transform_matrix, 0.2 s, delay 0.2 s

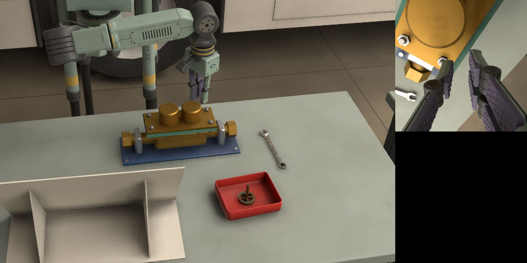R 495 306 144, 0 0 -100, -75 -67 0, 18. Base. Camera 1814 241 1130, -76 3 -65, 2 100 3
matrix: 0.666 -0.746 0.000 0.495 -0.746 -0.666 0.000 0.306 0.000 0.000 -1.000 0.144; gripper: 0.018
base: 0.000 0.000 0.000

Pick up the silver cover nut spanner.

matrix: 0.666 -0.746 -0.001 0.495 -0.746 -0.666 -0.001 0.306 0.000 0.001 -1.000 0.144
base: -0.009 -0.001 0.000
